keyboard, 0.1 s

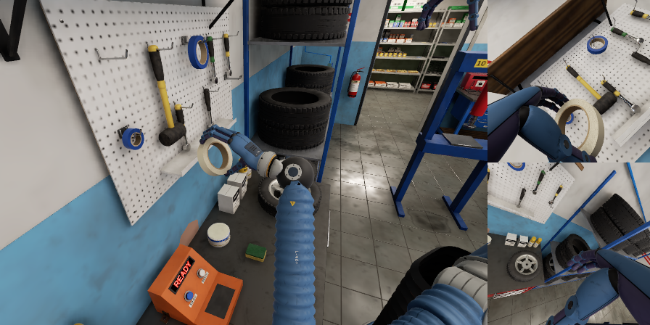R 596 31 778, 0 100 0, -43 0 90, 116, tips 15 -27 139, 23 111 142, 6 111 142, -11 111 137. L -76 340 560, -74 52 43, 45 85 -27, 104, tips 14 15 142, 23 -104 142, 6 -105 142, -11 -102 138. Camera 1023, -1 54 84, 100 1 0

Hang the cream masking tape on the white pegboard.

L> a10 r22 s2 i2 q1 j1 x15 thumb 1 -1 0 middle 1 -1 0
